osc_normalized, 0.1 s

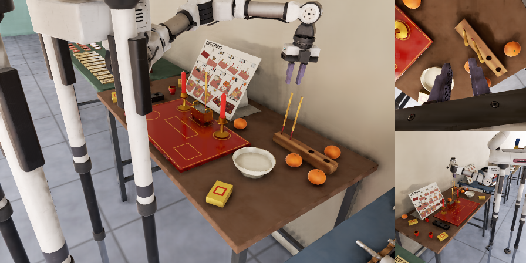R 682 -333 270, -3 6 -100, 64 -76 -7, 26. Base. Camera -311 -653 631, 69 52 -50, 60 -80 1

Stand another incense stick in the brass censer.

[0.009, -0.068, -0.045, 0.003, 0.002, 0.001, 0.52, 0.000, 0.000, 0.000]
